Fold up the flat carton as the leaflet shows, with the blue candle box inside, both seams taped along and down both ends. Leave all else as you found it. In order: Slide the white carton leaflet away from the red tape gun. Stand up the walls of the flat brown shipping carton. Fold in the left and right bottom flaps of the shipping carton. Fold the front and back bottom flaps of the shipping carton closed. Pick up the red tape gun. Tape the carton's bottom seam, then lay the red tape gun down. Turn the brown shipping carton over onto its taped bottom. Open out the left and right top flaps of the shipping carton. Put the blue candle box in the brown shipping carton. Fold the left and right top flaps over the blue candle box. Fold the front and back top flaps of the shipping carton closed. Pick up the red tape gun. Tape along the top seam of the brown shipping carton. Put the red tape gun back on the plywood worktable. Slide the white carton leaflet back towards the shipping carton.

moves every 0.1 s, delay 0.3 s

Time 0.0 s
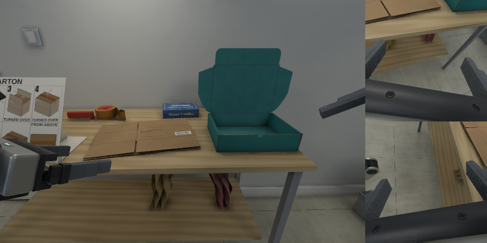C523 R559532307419555522497458591110e629533235 L456549321544546577588495453110e388573250 E488523

hold
R500499500 L500499500
R500495500e500495500 L500495500e500495500
R500490500e500489500 L500490500e500489500
R500485500e500484499 L500485500e500485499
R500481500e500481500 L500481500e500481500
R500478500e500480501 L500477500e500478502
R500476500e500480503 L500476500e500478503
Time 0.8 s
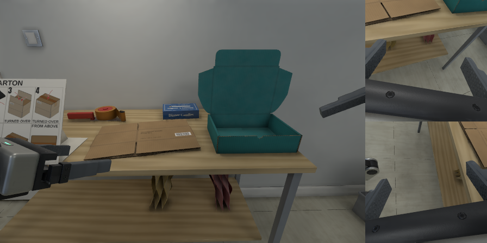C523 R559532307419555522497458591110e629533235 L456549321544546577588495453110e388572250 E488523

R500476500e500480503 L500477500e501478503
R500479500e500480501 L500479500e500479501
R500482500e500481499 L500481500e500481499
R500481500e500480499 L500481500e500481499
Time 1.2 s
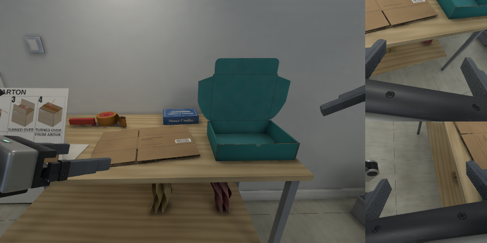C523 R559531307419555522497458591110e629533235 L456547321544546577588495453110e388572251 E488523

R500479500e500480500 L500480500e500480500
R500481500e500481500 L500480500e500480500
R500481500e500480500 L500480500e500480500
R500480500e500479499 L500481500e500481499
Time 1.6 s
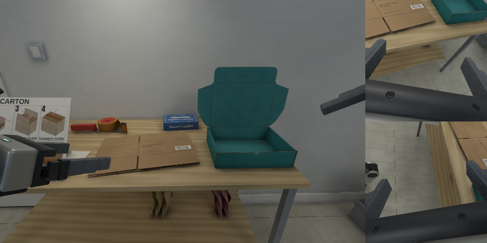C523 R559531307419555522497458591110e629533236 L456547321544546577588495453110e388572251 E488523

R500480500e500480500 L500480500e500480500
R500481500e500480500 L500481500e500480500
R500480500e500481500 L500480500e500481500
R500479500e500480500 L500480500e500480500
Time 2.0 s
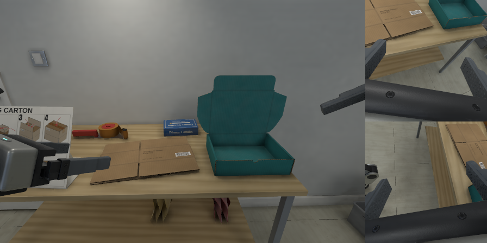C523 R559531307419555522497458591110e629533236 L456547321544546577588495453110e388572251 E488523

R500480500e500480500 L500480500e500480500
R500481500e500481500 L500481500e500481500
R500482500e500481500 L500481500e500481500
R500481500e500481500 L500481500e500481500
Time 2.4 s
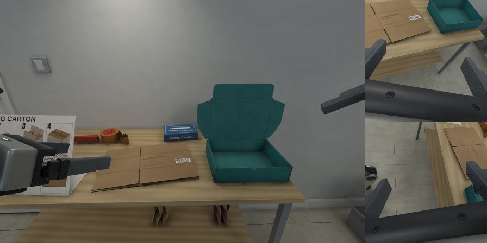C523 R559531307419555522497458591110e629532236 L456547321544546577588495453110e388570251 E488523

R500481500e500481500 L500481500e500481499
R500480500e500480500 L500480500e500480499
R500481500e500478499 L500480500e500480499
R500484500e500478497 L500484500e500482497
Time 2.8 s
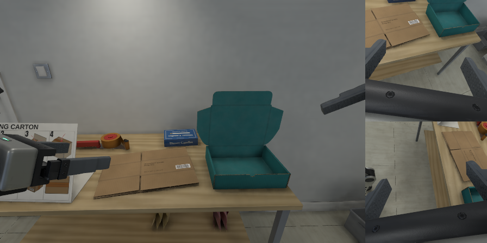C523 R559531307420555522497458591110e629533236 L456547321544546577588495453110e388572251 E488523

R500488500e500483497 L500489500e500486496
R500493500e500491498 L500494500e500492498
R500498500
hold
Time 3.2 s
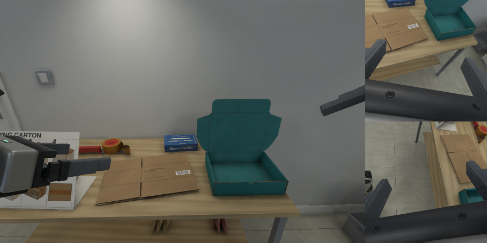C523 R559532307419555522497458591110e629533235 L456548321544546577588495453110e388572250 E488523

hold
hold
hold
E502506
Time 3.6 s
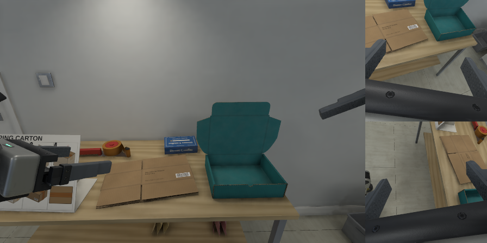C523 R559533307419555522497458591110e629533234 L456549321544546577588495453110e388573249 E488523

E512526
E525556
E537581
E540588
E533572
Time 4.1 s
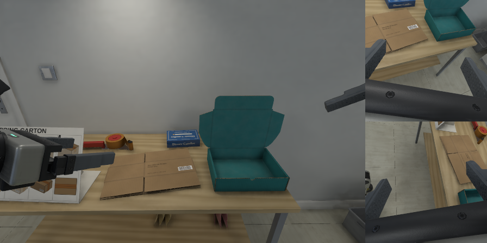C525 R560532306420555524498458591110e629533233 L457548322545546576588495452110e388572251 E489525

hold
hold
hold
hold
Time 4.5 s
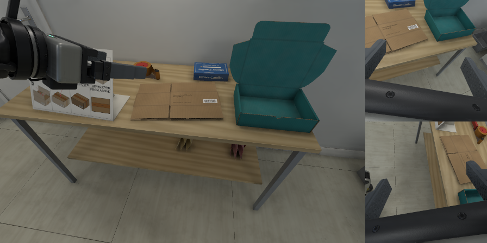C546 R573524298425555537513458590110e629525214 L473540331557546568578495438110e394564273 E499546

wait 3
B500500502
B502500508
B504500519
B506500530
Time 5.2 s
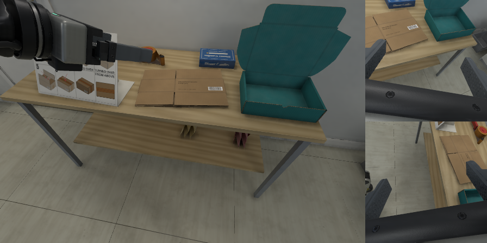C549 R574523297426555538515458590110e628524213 L475540332558546567577495437110e394563275 E500549

R499500501 L499500500 B508500541
B510501550
R499500501 L499500500 B511501558
B512501565
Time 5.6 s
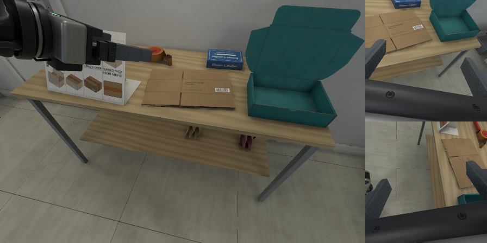C549 R574523297426555538515458590110e628524213 L475540332558546567577495437110e394563275 E500549

L499500500 B514501570
B515501574
B515501576
B514501576
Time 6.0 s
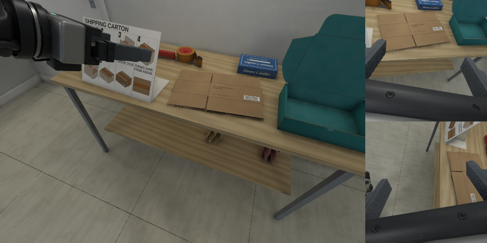C549 R573523297425555538515458590110e628524217 L475539332558546567577495437110e393563273 E500549

B514501575
B514501572
B513501567
B512500561
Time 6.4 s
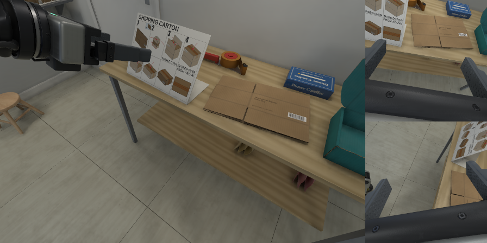C549 R573523297425555538515459590110e628524213 L475540332558546567577495437110e394563275 E500549

B510500554
L501500500 B508500545
B507501535
B505500524
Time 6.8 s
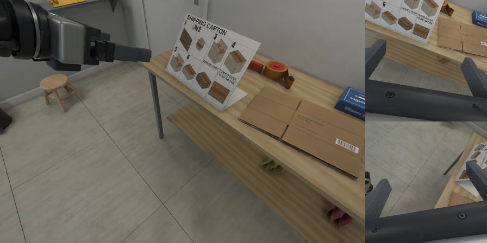C549 R573523297425555538515459590110e629524216 L475540332558546567577495436110e393563273 E500549

B503500513
R502500499 L502499500 B503500503
B509500498
B519500495
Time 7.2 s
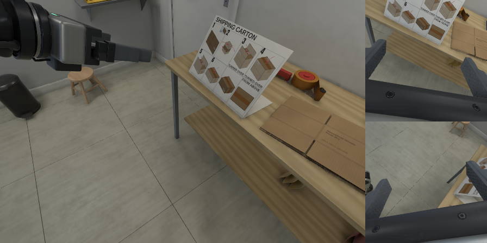C549 R573523297426555538515459590110e629524213 L475540332558546567577495436110e394563275 E500549

B531500492
B541500490
B549499488
B555499486
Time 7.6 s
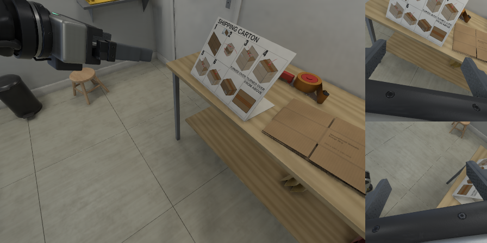C548 R574523297426555538515458590110e628524213 L475539332558546567577495437110e394563276 E500549

B560499485
B563499484
B565499483
R500500500 B564499483
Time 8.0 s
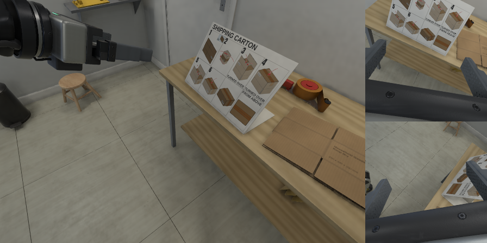C548 R574523297426555538515458590110e628524213 L475539332558546567577495437110e394563276 E500549

B562499484
B558499486
B551500487
B544500489
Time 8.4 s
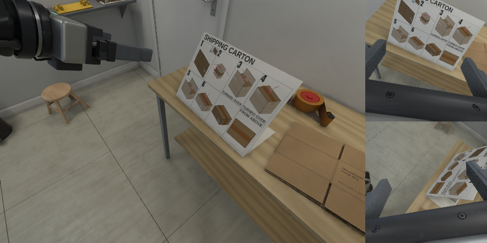C549 R574523297426555538515458590110e628524212 L475539332558546567577495437110e394563275 E500549

B535500491
B525499493
B515500496
B505500498
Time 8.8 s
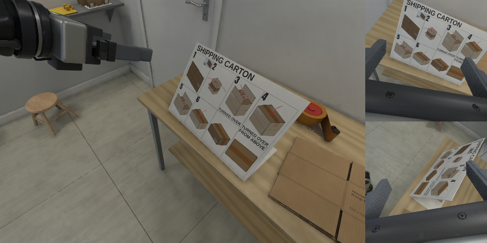C549 R574523297426555538515459590110e628524212 L475540332558547567577495437110e394563275 E500549

B500500493
B499500483
B500500472
R501500500 B501500462
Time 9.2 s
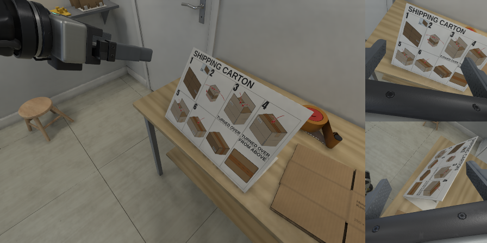C549 R574523297425555538515459590110e628524212 L475540332558547567577495437110e394563275 E500549

L501500500 B501500453
B501500444
B501500437
B501500432
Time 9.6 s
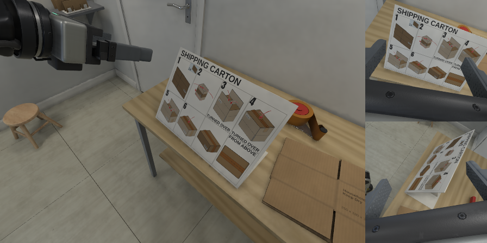C549 R574523297426555538515458590110e628524212 L475539332558546567577495437110e394563275 E500549

B500500428
B500500425
R501500499 B500500423
B501500423
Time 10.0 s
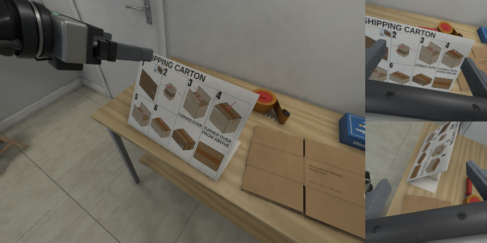C549 R574523297426555538515458590110e628524212 L475539332558546567577495437110e395563276 E500549

B501500425
B501500428
R499500500 L500500500 B500500433
B500500439
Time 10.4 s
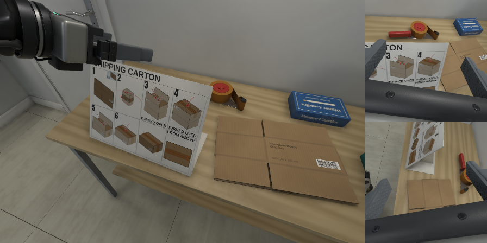C549 R574523297426555538515458590110e628524212 L475539332558546567577495437110e395563276 E500549

B500500446
B500500454
B500500463
B500500474
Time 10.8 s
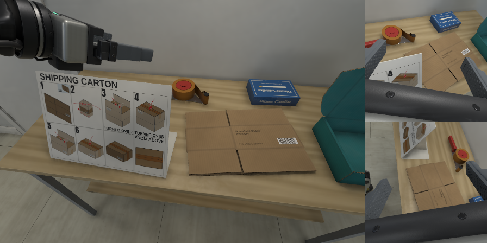C549 R574523297426555538515458590110e628524212 L475539332558546567577495437110e395563276 E500549

R499500501 L499500500 B500500484
L498500500
hold
hold
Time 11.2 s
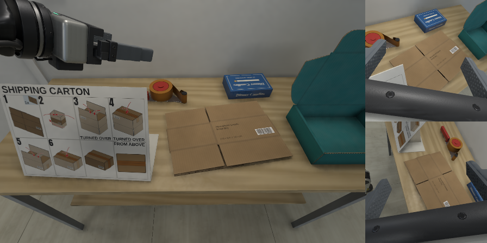C548 R574523297425555538515458590110e628524212 L475539332558546567577495437110e395563276 E500549

hold
hold
hold
L502500499499501499500
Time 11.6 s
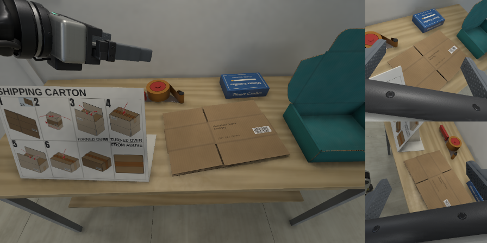C549 R574523297426555538515458590110e628524213 L475539332558546567577495437110e394563275 E500549

L505499497498502498500
L509499496498503497500e499499501
L512498494497505495500e498496501
L514497492495506493500e499496502
L517496490493507492500e500496503
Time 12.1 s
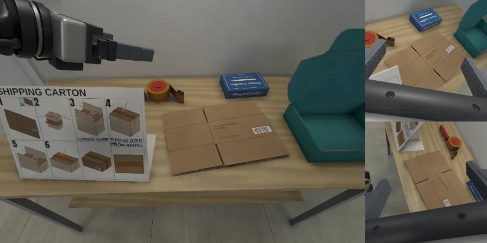C549 R574523297426555538515458590110e628524213 L477539331560546565576492435110e395563276 E500549

L519494488492509490500e500497502
L521493486491510489500e500496503
L522490484490509488500e500494504
L522487483488510486500e500494504
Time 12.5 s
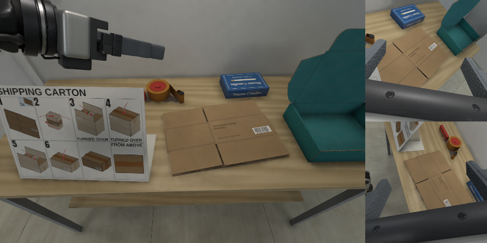C549 R574523297426555538515458590110e628524213 L484538327571544554567478429110e394562277 E500549

L521484482485510484500e500494504
L520481482483510483500e500493504
L518477483482510482500e500492504
L516473484480509481500e499492504
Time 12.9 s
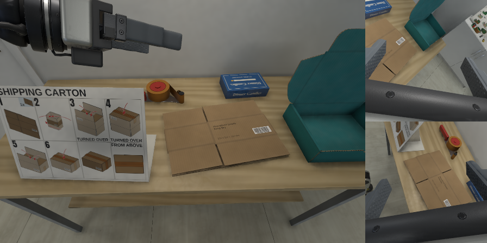C548 R574523297426555538515458590110e628524213 L493533320587536535549454426110e395559278 E500549

L513470488477508480500e500491505
L510467492475507480500e500490505
L507464498473506479500e500490505
L504463505471505479500e500490505
